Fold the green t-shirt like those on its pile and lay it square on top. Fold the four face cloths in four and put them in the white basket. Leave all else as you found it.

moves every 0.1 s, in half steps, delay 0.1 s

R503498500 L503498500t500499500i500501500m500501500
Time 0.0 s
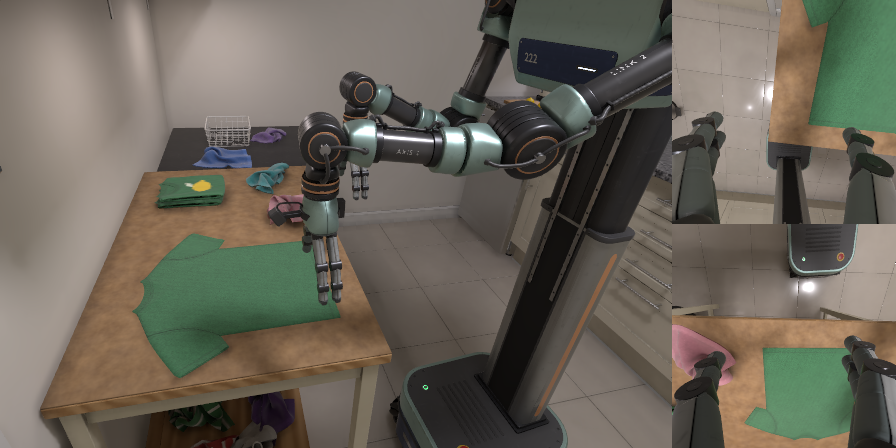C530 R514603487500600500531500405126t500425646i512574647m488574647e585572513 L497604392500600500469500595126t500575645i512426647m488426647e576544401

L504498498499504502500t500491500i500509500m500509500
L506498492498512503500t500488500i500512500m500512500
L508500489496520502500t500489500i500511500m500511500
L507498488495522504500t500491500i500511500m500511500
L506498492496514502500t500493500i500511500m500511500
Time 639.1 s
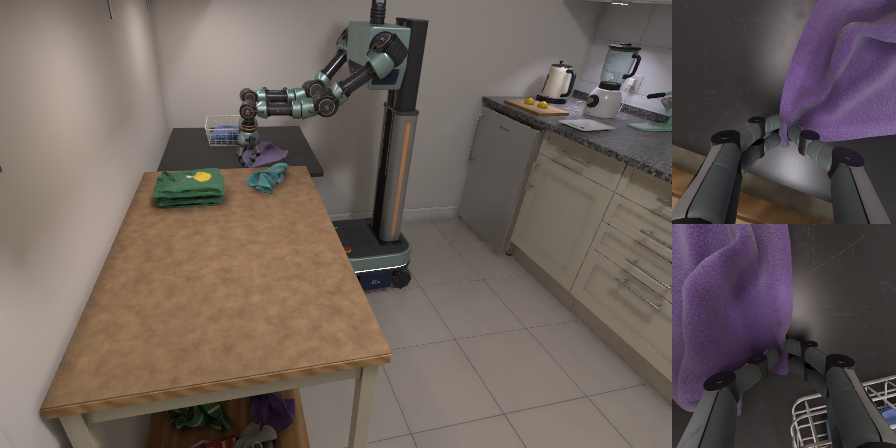C530 R401662710495600494400494496006t500486646i512507647m488510647e477599745 L411662657492600502584506554006t500513646i512491647m488490647e494594663

Ri500495500m500494500 Lt500501500i500508499m500506500
Ri500495500m500495500 Li500508498m500507499
Ri500499499m500499499 Lt500498500i500505498m500503499
Rt500511497i500492496m500492496 Lt500487495i500511494m500509495
Rt500521490i500485491m500484491 Lt500478489i500519490m500516491
Rt500527486i500479488m500479488 Lt500472484i500524487m500521488
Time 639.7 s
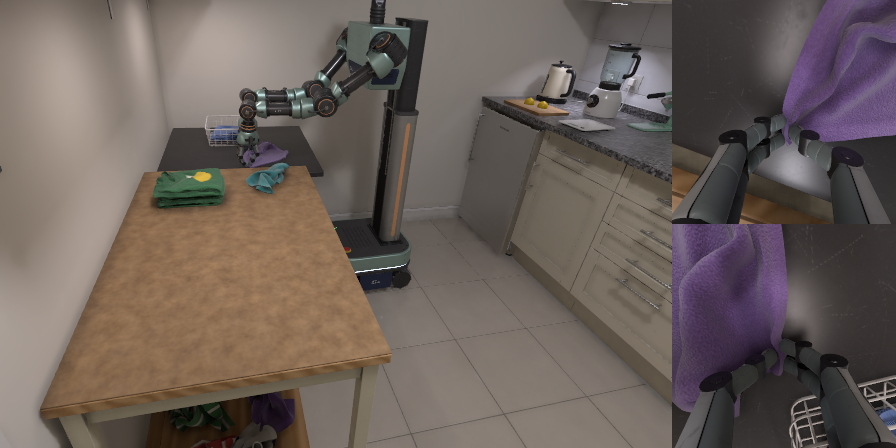C530 R401662710494600494400494496002t500485645i512503647m488504647e477599745 L411662657492600502584506554001t500513646i512495648m488495647e494594663

hold
hold
R502504501
R498498499500496500500 L506498499500502500500
R492486497500492500500 L512486501500506500500
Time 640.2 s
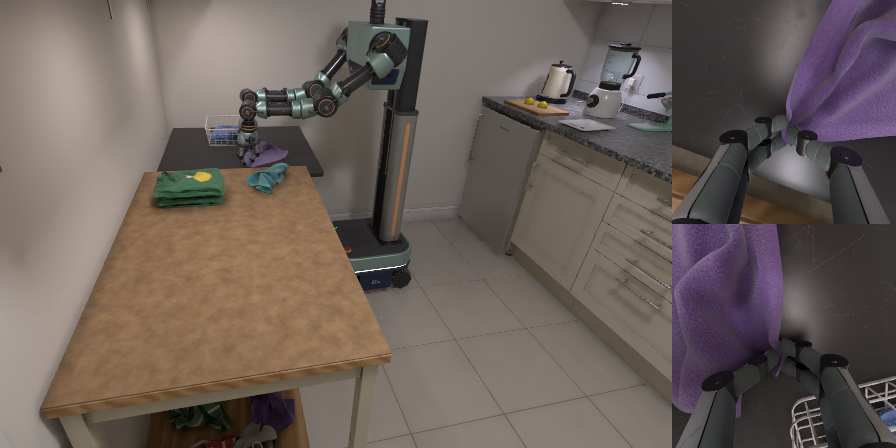C530 R401662710495600494400494495000t500487644i512502646m488502646e477599745 L411662657492600502584506554000t500511645i512496647m488497646e494594663

R485470494500488500500 L516470502501508498500
R480452493500482497500 L519454501502512497500
R482442494497482498500 L513442499503514500500
R484438495497486500500 L506440499502512501500
R487440498499492502500 L497440498499510502500
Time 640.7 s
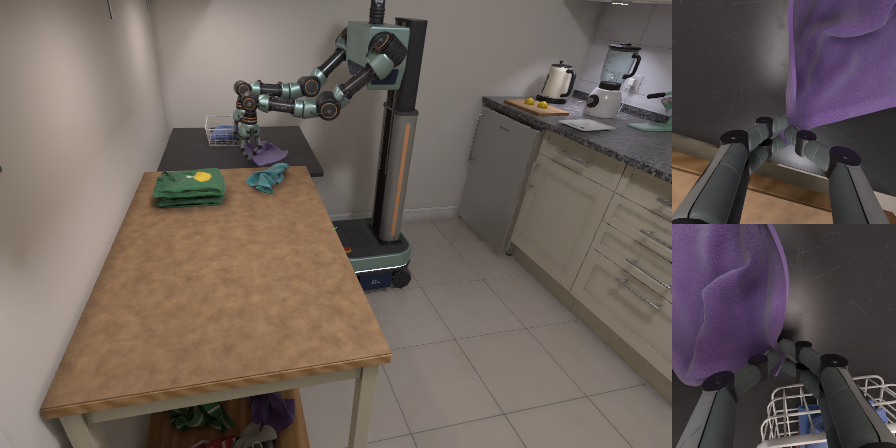C530 R396652708497600493402496482000t500487644i512502646m488502645e472594744 L414652657493600504589504546000t500509644i512497647m488498646e497597665

R490440497498496503500m500482490 L488440496499510504500
R491442499498498503500 L484442495499510504500
R491440499498498506500 L482440494499510504500
R493442500499498504500 L482442494499510504500
R493440500498498503500 L480440493499510504500
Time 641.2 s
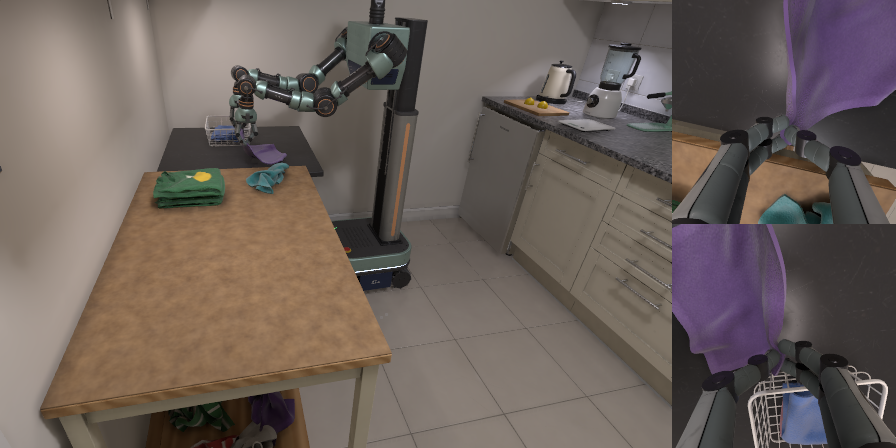C530 R393636707494599491403492478000t500487644i512502646m488502646e469591743 L409636656490599504593508537000t500509644i512497647m488498646e494593664

R490440497498496503500 L482442494499508504500
R488442499499496504500 L485442494499506504500t500476486
R488440499499496504500 L485440494499506504500
R490440497499496504500 L485438494499508504500
R488438496499496504500 L485440497499508504500
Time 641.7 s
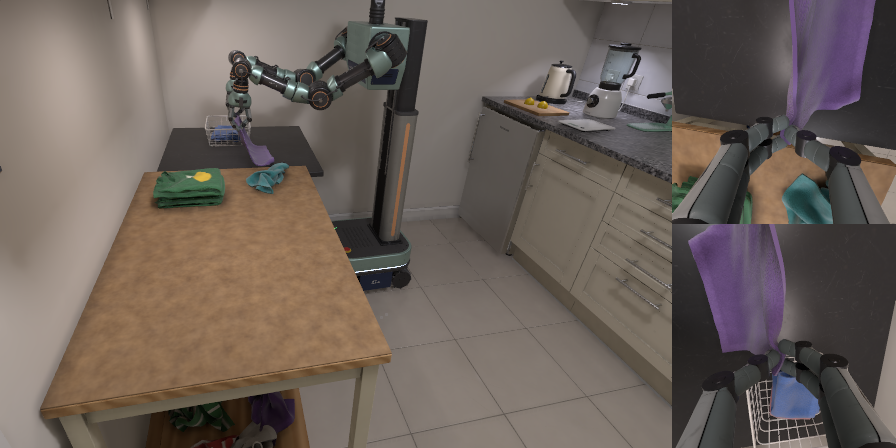C530 R389620707490599489404488475000t500487644i512502646m488502646e466586742 L404620654486599504595512530000t500509644i512497647m488498646e489586662

R488440496499496504500 L485440497499506504500
R487442498498496503500 L486440495498506503500
R487440498498496503500 L486438495498506503500
R488444496499496504500 L488446496499506504500
R491458499 L491458496499504504500
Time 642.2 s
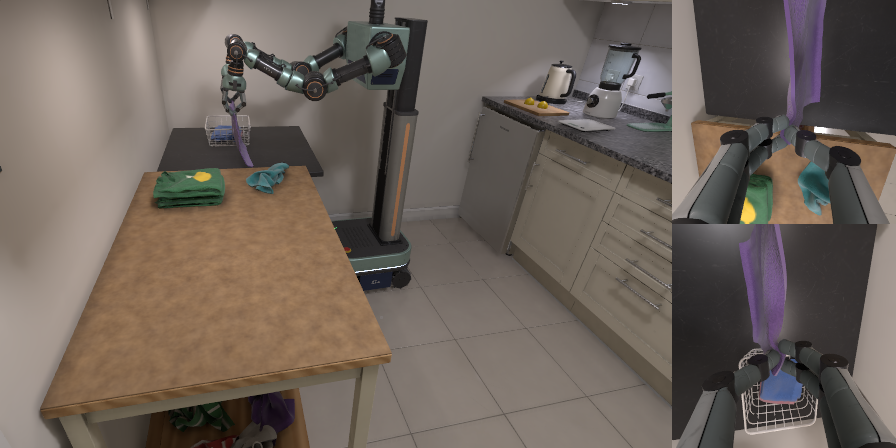C530 R385604705487598487406484471000t500487644i512502646m488502646e461578741 L399604653483598504596516524000t500509644i512497647m488498646e483577660

R496474499499498502500 L497474498
hold
hold
hold
L502498501
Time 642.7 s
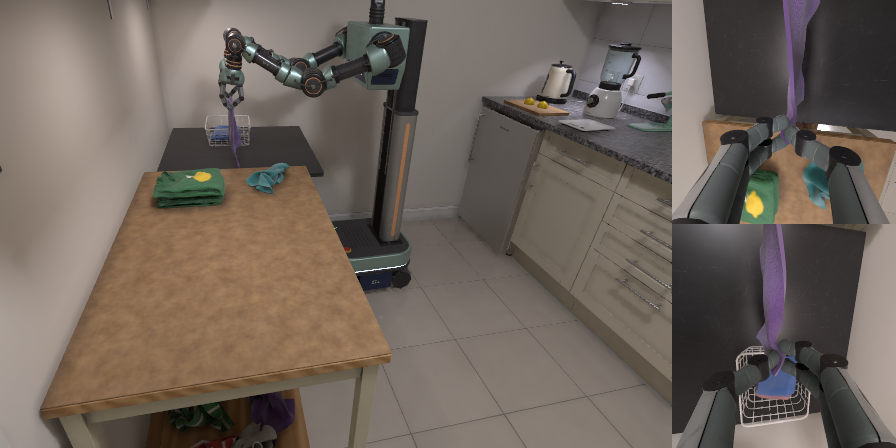C530 R383599705486598487406483470000t500487644i512502646m488502646e459574741 L398599652482598504596517523000t500509644i512497647m488498646e482574659

hold
hold
hold
hold
hold
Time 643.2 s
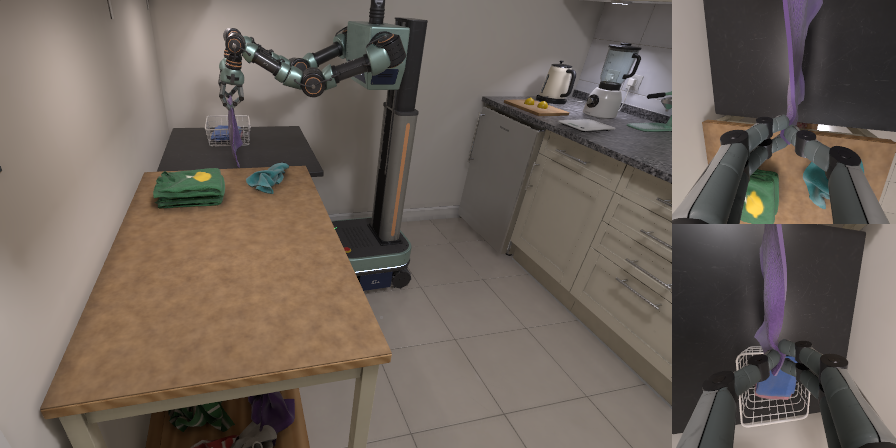C530 R383599705486598487406483470000t500487644i512502646m488502646e459574741 L398599652482598504596517523000t500509644i512497647m488498646e482573659

hold
hold
hold
hold
hold
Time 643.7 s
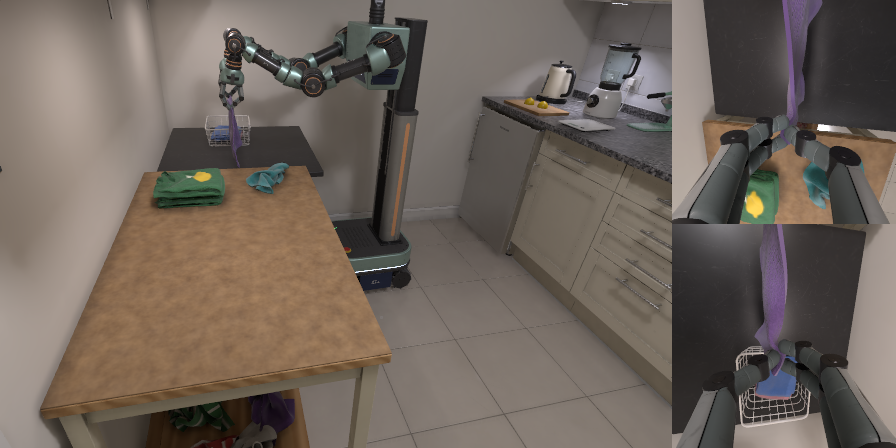C530 R383599705486598487406483470000t500487644i512502646m488502646e459574741 L398599652482598504596517523000t500509644i512497647m488498646e482573659

hold
hold
hold
hold
hold
hold
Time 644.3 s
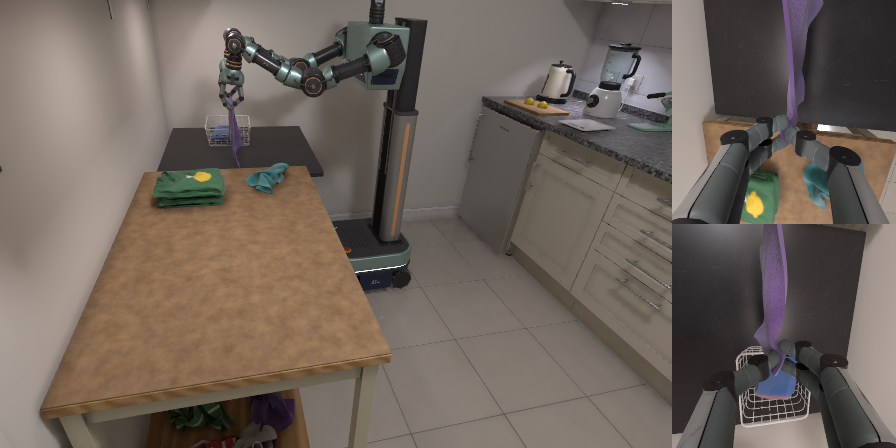C530 R383599705486598487406483470000t500487644i512502646m488502646e459574741 L398599652482598504596517523000t500509644i512497647m488498646e482573659

hold
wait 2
R503492500 L503492500
R502486501503500500500 L503484500
R502478501 L500478500500502497500
R500474503501502498500 L500474500
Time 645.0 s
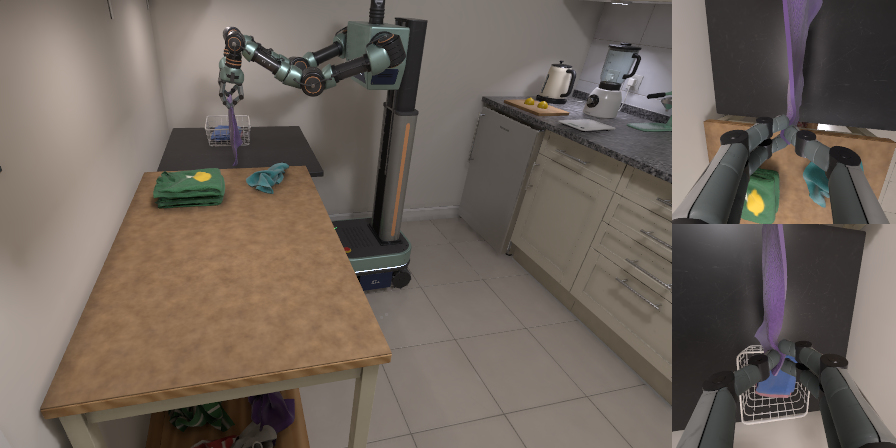C530 R383598705486598488406483470000t500487644i512502646m488502646e459573741 L398598652482598504596517523000t500509644i512497647m488498646e481573659

R499472502502502497500 L500472500500500497500
R499472502 L500472500
R500476500501500498500 L498476499500500497500
R502484501501500498500 L501484498
R502490501 L503490500
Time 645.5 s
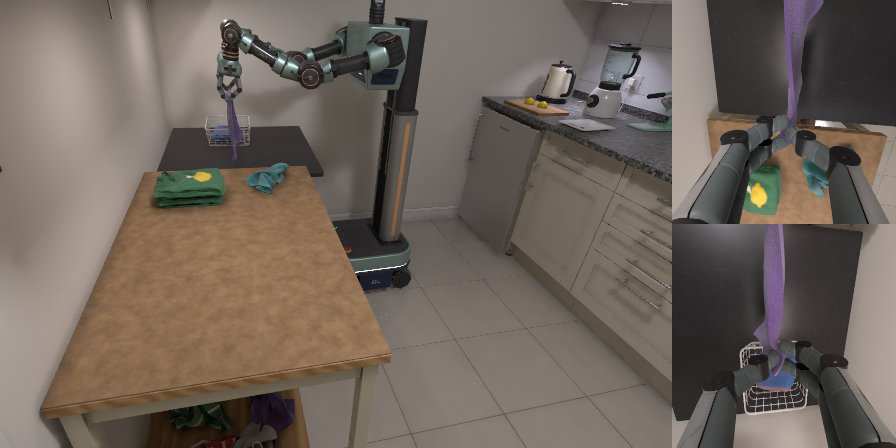C530 R382591705488599489405486471000t500487644i512502646m488502646e456567741 L397591652485599504596514522000t500509644i512497647m488498646e479566658

hold
hold
R503498502
hold
hold
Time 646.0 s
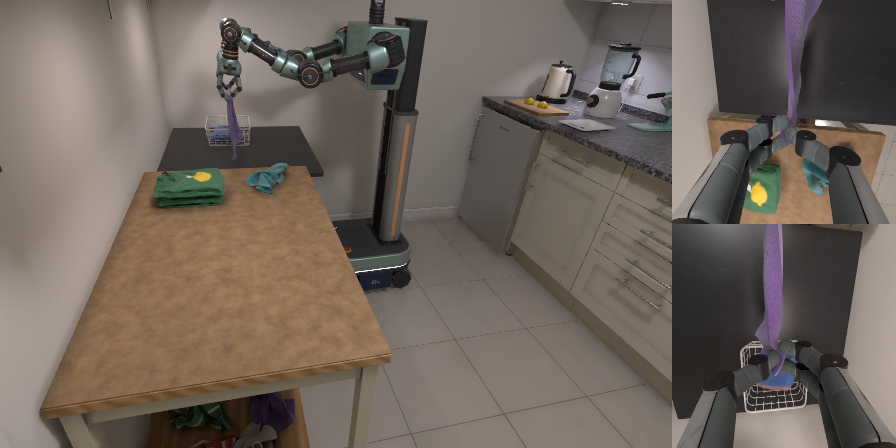C530 R382591705489599489405486471000t500487644i512502646m488502646e456566741 L397591652485599504596514522000t500509644i512497647m488498646e479565658

hold
hold
hold
R504508501 L504508501
R506522502 L507522500
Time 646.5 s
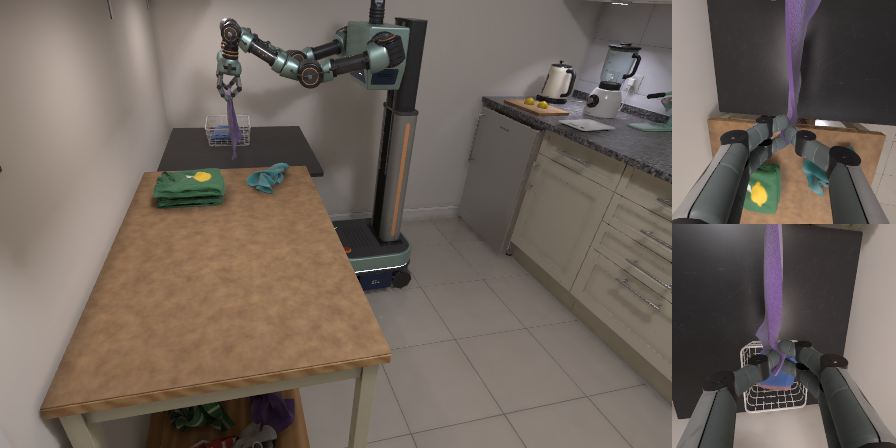C530 R382591705489599489405486471000t500487644i512502646m488502646e456566741 L397591652485599504596514522000t500509644i512497647m488498646e479565658

R509536504 L512536501
R515544506 L516544502
R523544509498500503500 L524546505499498502500
R530540510496500505500 L530542507499500504500
R538534513496500505500 L539534508501500508500
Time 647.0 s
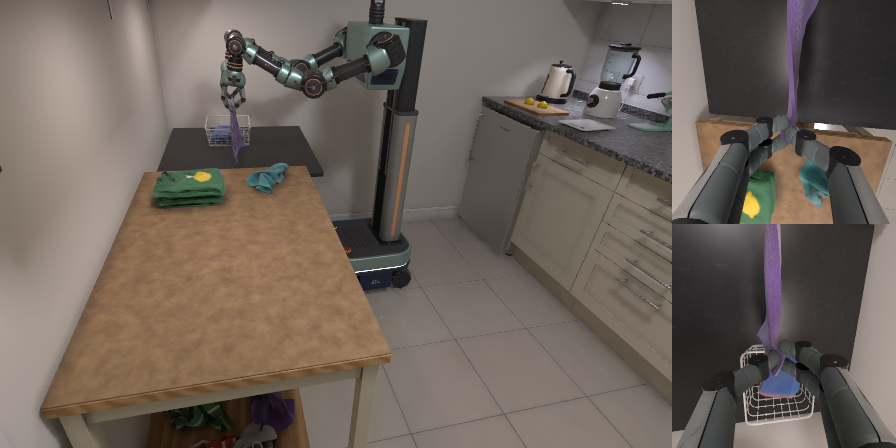C530 R386602707487598488406484471000t500487644i512502646m488502646e460576741 L400602653484599504596515523000t500509644i512497647m488498646e482575660

R543530512494498505500 L545528510501500508500
R545530513492498504500 L546530511504502508500
R544528515490498503500 L545528510505502506500
R545532513490498500500 L545532510509502504500
R542530513487498498500 L542530511514504505500
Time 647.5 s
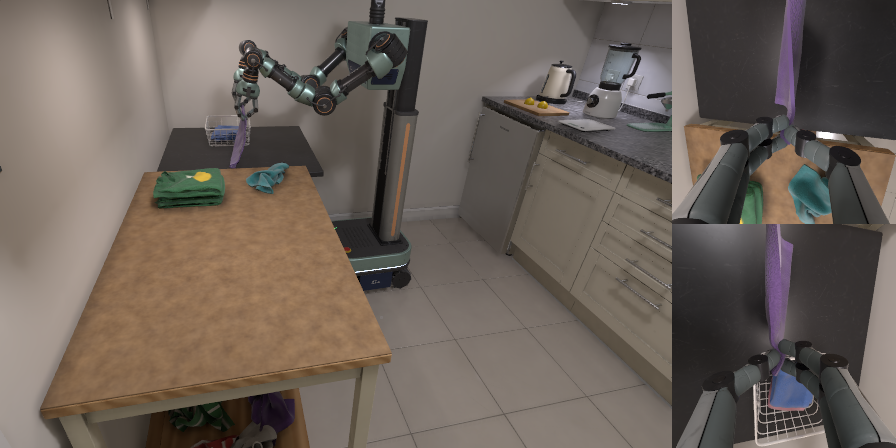C530 R397611710483597481407478471000t500487644i512502646m488502646e471593743 L412611656476597508595521522000t500509644i512497647m488498646e493592665

R542532513485496497500 L543532509515504506500
R542530513484496498500 L543530509514504505500
R541530512484496498500 L543530509514504505500
R542532513485496497500 L545532510514504505500
R542532513489496495500 L545532510513502502500
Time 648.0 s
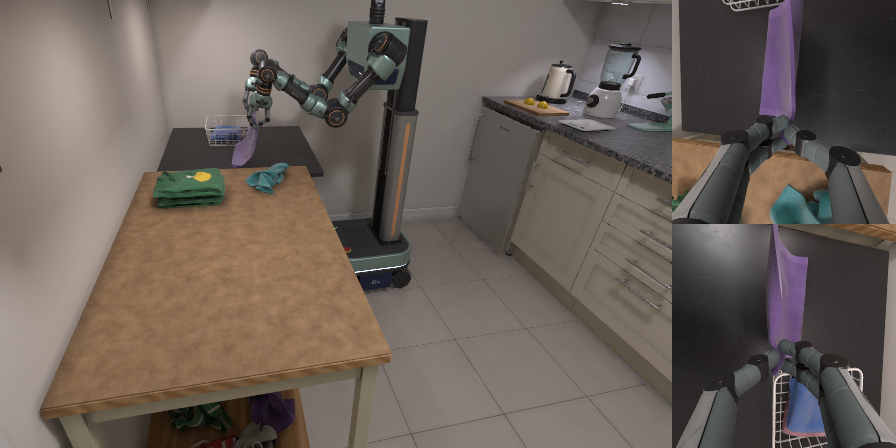C530 R408620713486593466407476471000t500488644i512502646m488502646e481605750 L423620658472593521595524522000t500509644i512497647m488498646e505604664

R542530511490498493500 L542530511513502499500
R541530512491498491500 L540530510512502497500
R541532512493498490500 L543532509512502494500
R541530512493498490500 L542530511511502495500
R542530513494498491500 L542530511509502494500
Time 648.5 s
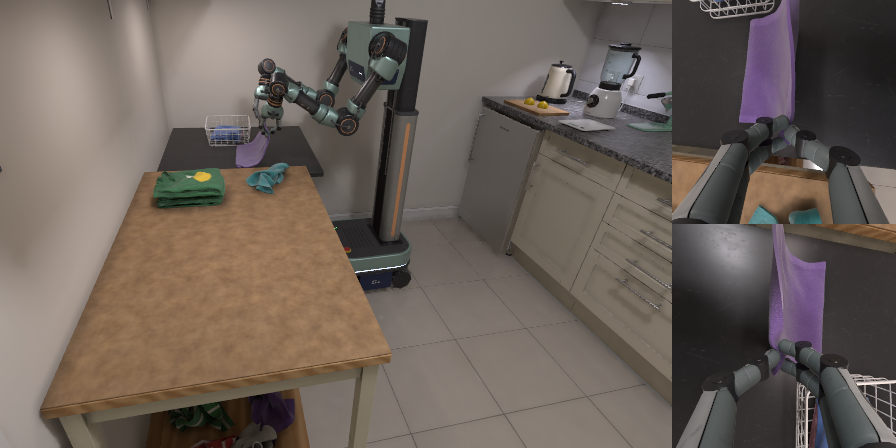C530 R419629716494591458406481471000t500488644i512502646m488502645e490612757 L434629661474591533595519523000t500509644i512497647m488498646e516612662

R542530511498498493500 L542528511506502495500
R540530510500500493500 L541528512504502495500
R533522509 L533524509501500496500
R524516508501500498500 L522516507
R512508504 L512508504
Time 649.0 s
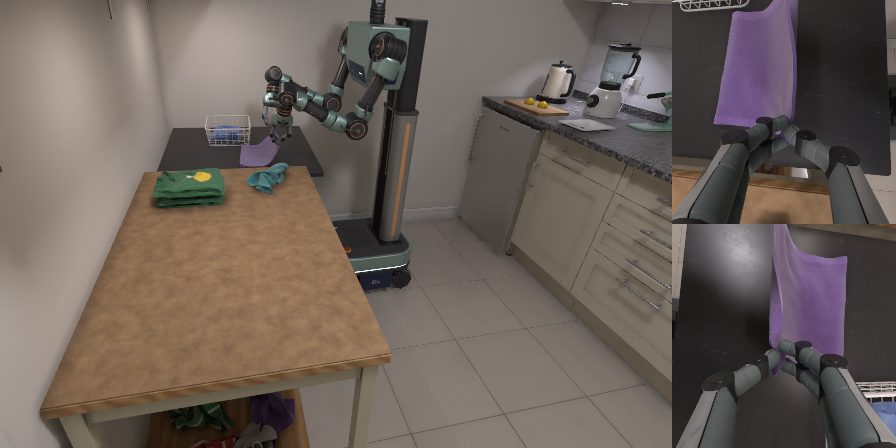C530 R429637719499590457405485471000t500487644i512502646m488502645e499617762 L444637664478591536596514523000t500509644i512497647m488498646e526616664

hold
hold
R503498500
hold
hold
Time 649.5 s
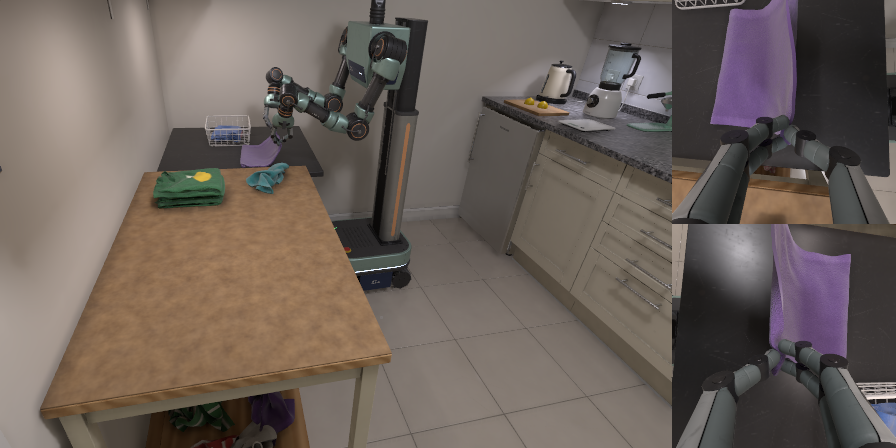C530 R430638719500590457405486471000t500487644i512502646m488502645e501618762 L445638664478591536596514523000t500509644i512497647m488498646e527617664

hold
hold
B492502500
B478507500
B464511500
B458513500
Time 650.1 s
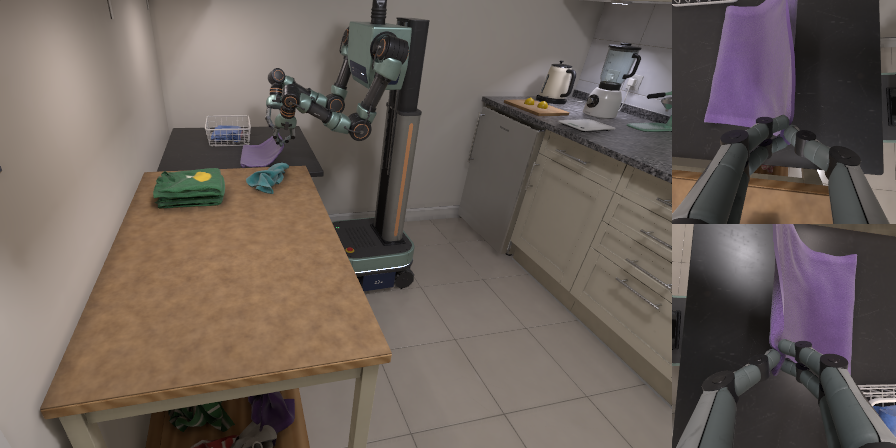C530 R435639719500590457405486471000t500487644i512502646m488502645e505618762 L450638664479591536596513523000t500509644i512497647m488498646e532617664

B460512500
B470509500
B486504500
hold
hold
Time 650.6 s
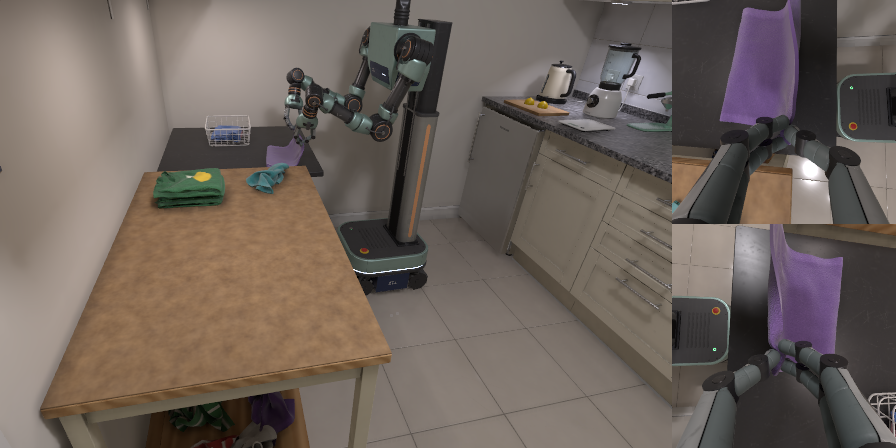C530 R454637718499590457406485471000t500487644i512502646m488502645e524617761 L469637664478590536596515523000t500509644i512497647m488498646e550617664

hold
hold
hold
hold
hold
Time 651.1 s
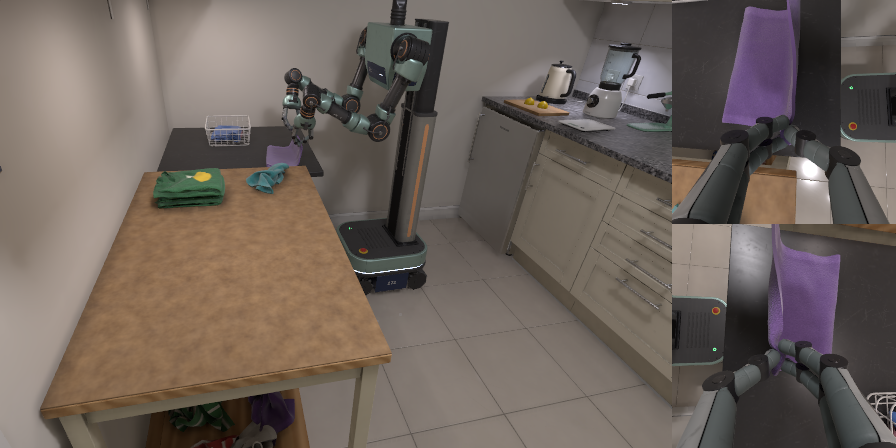C530 R453637719499590457405485471000t500487644i512502646m488502645e523618761 L468637664478591536596514523000t500509644i512497647m488498646e549617664

hold
hold
hold
hold
hold
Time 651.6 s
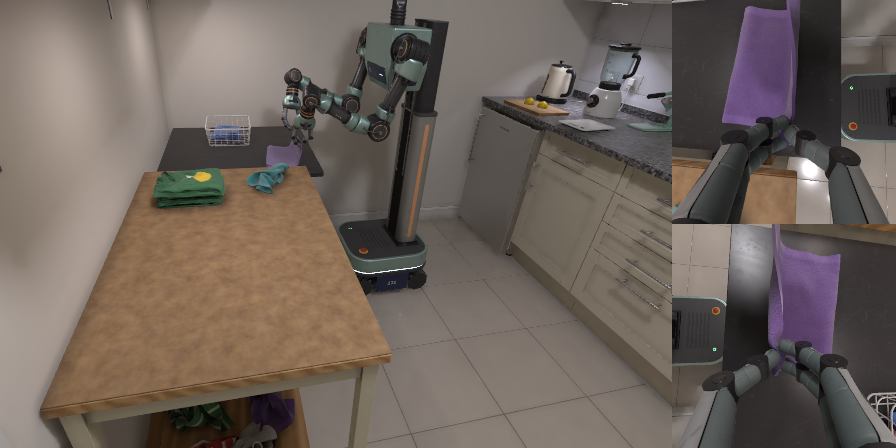C530 R452638719499590457405486471000t500487644i512502646m488502645e523618761 L467638664478591536596514523000t500509644i512497647m488498646e549617664

R492488497500500503500 L492488497499500502500
R480476490501500506500 L481476491496500505500
R470464483500500510500 L471464486496500509500
R461454482501500513500 L463456483495498511500
R456450483502500511500 L457452484493498510500
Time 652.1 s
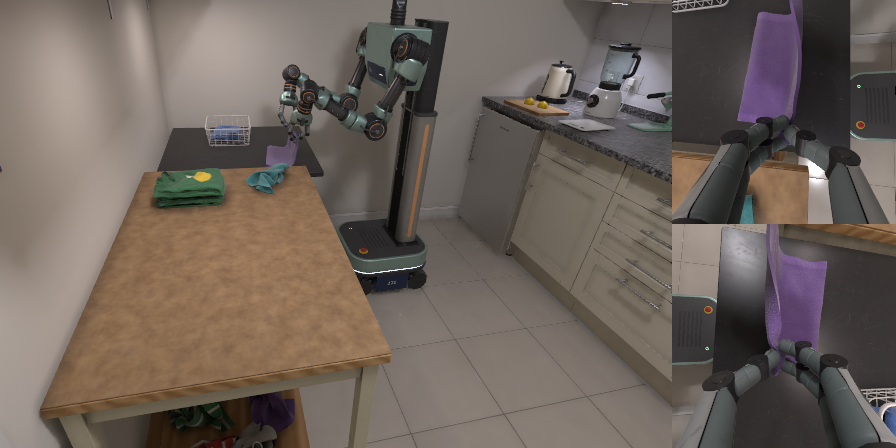C530 R447632716494590458406481471000t500488644i512502646m488502645e520616758 L462632662474590534596519523000t500509644i512497647m488498646e546616662

R455452484503502510500 L456450485491498509500
R453452483506502509500 L452450487489498505500
R452452485509502509500 L452452487488496503500
R453452486510504507500 L452452487489496502500
R453452486510504507500 L452452487487498501500
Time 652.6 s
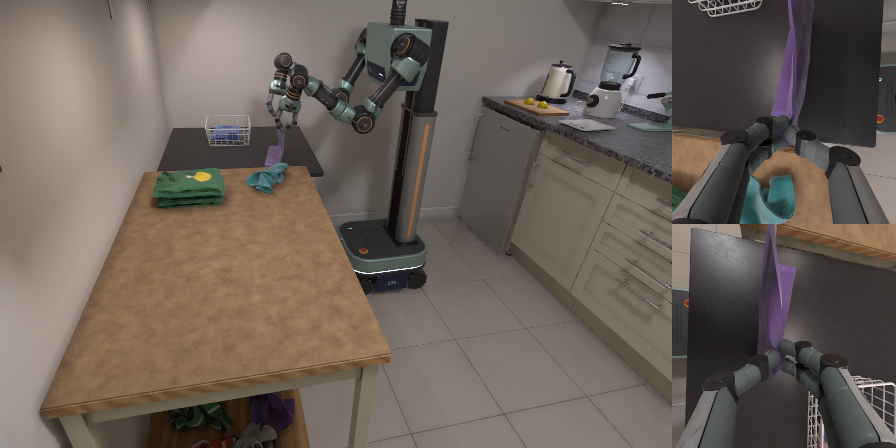C530 R433619711486592463408474471000t500488644i512502646m488502646e508608751 L449619657468592525594526523000t500509644i512497647m488498646e533609662

R451452486512504507500 L451452486487498498500
R451452486513504502500 L449454488488496496500
R452452485516502499500 L449452488487496491500
R450452483518502496500 L449452488487496488500
R447452484519504494500 L448452487488496486500
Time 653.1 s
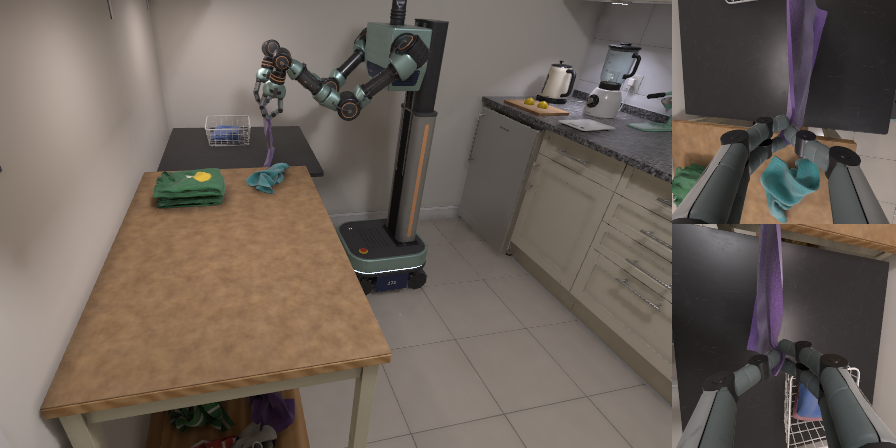C530 R419607707484596476407477470000t500488644i512502646m488502646e495595744 L434607653474596513595523523000t500509644i512497647m488498646e517595661

R449456485516504495500 L449456488489498485500
R447454484514504495500 L448454487489498487500
R449458485510502497500 L448458487493498492500
R460468490506502499500 L459468488495498496500
R472478494 L473478490
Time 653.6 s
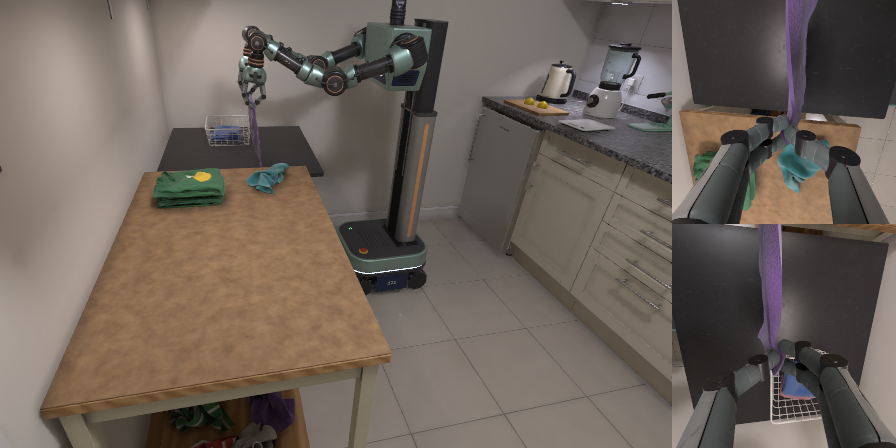C530 R404595703489599489406486470000t500487644i512502646m488502646e480570740 L419595649485599504596514523000t500509644i512498647m488498646e503571657

R487488498 L488488496
hold
hold
hold
hold
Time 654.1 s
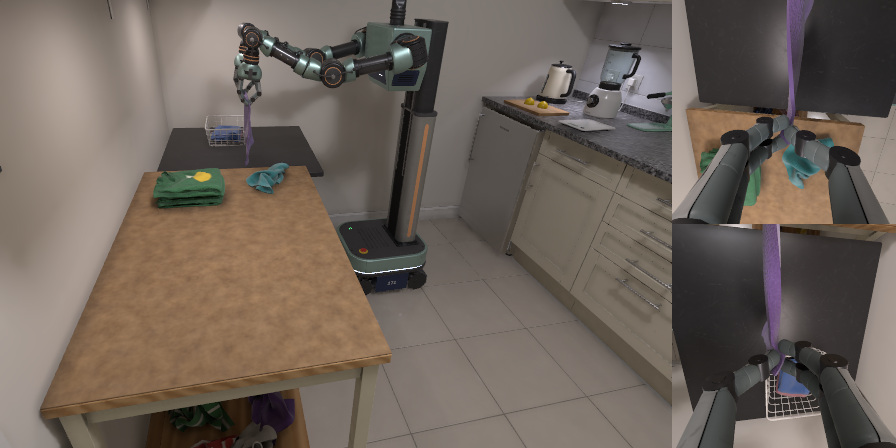C530 R401594702489599489405486471000t500487644i512502646m488502646e477563740 L417594649485599503596514523000t500509644i512498647m488498646e500563655

L503498500
hold
hold
hold
hold
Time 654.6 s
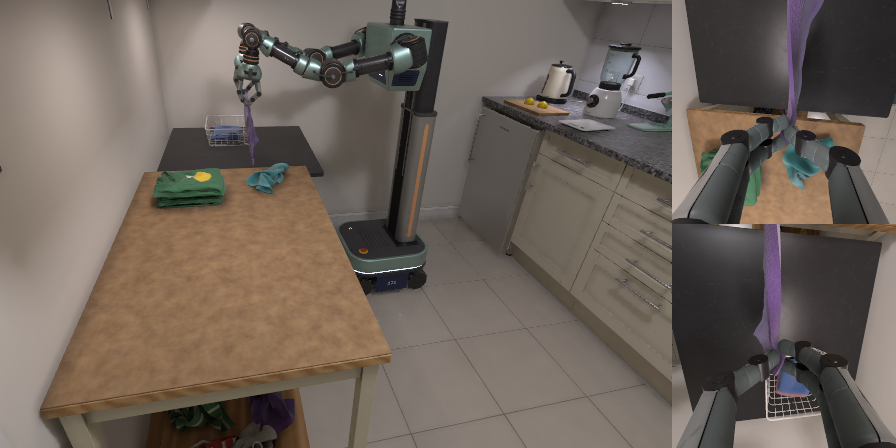C530 R401594702488599489405486471000t500487644i512502646m488502646e477563740 L416594649485599503596514523000t500509644i512498647m488498646e500563655

hold
hold
hold
hold
hold
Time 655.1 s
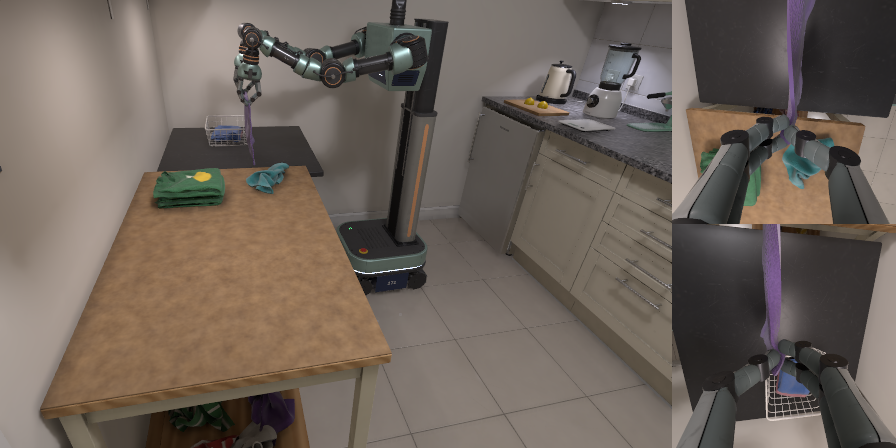C530 R401594702488599489405486471000t500487644i512502646m488502646e477563740 L416594648485599503596514523000t500509644i512498647m488498646e500563655

hold
hold
hold
hold
hold
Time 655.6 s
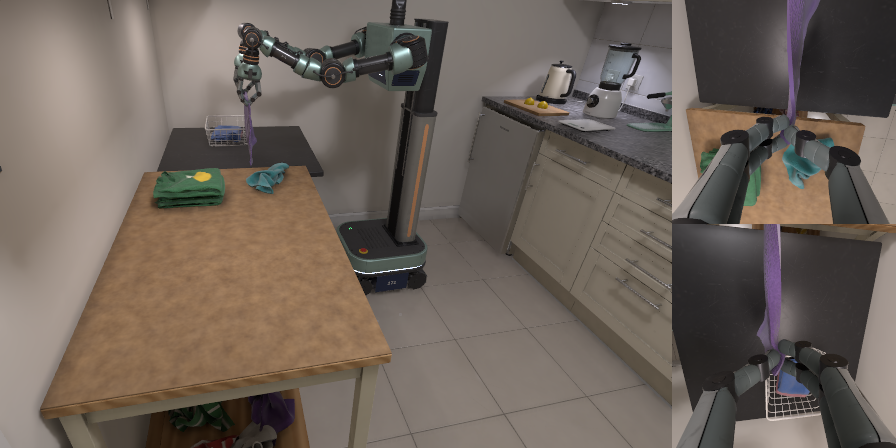C530 R401594702488599489405486471000t500487644i512502646m488502646e477563740 L416594648485599503596514523000t500509644i512498647m488498646e500563655

hold
hold
hold
hold
hold
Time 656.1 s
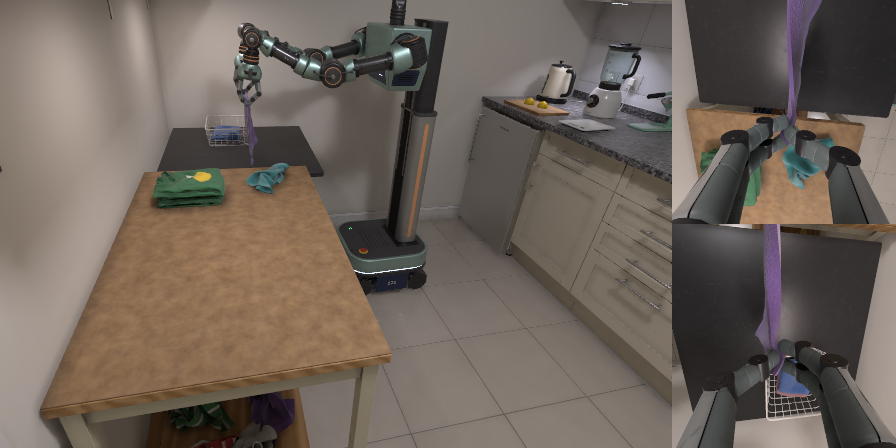C530 R401594702488599489405486471000t500487644i512502646m488502646e477563740 L416594648485599503596514523000t500509644i512498647m488498646e500563655

hold
hold
hold
hold
hold
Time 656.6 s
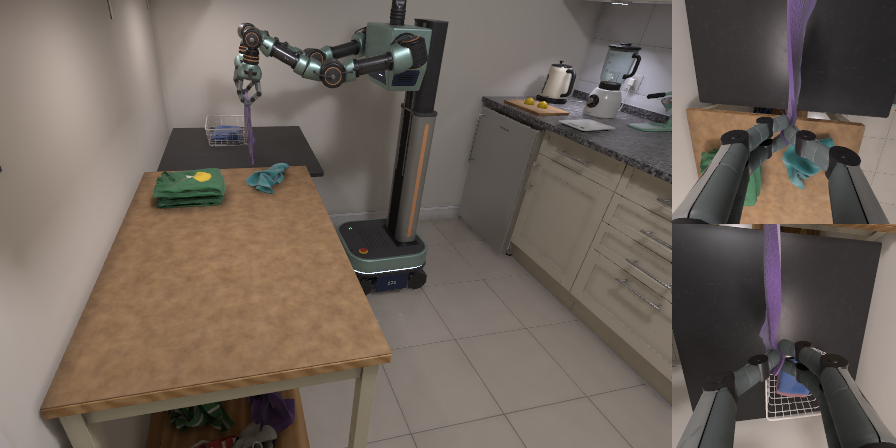C530 R401594702488599489405486471000t500487644i512502646m488502646e477563740 L416594648485599503596514523000t500509644i512498647m488498646e500563655

hold
hold
hold
hold
hold
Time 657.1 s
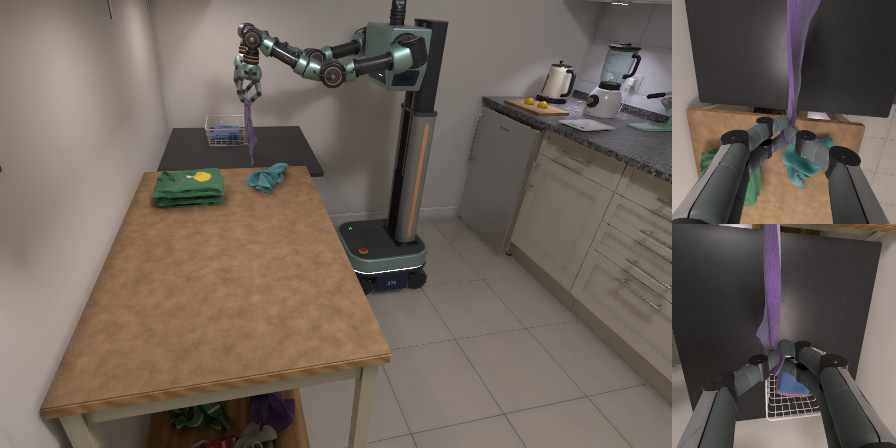C530 R401594702488599489405486471000t500487644i512502646m488502646e477563740 L416594648485599503596514523000t500509644i512498647m488498646e500563655

hold
hold
hold
hold
hold
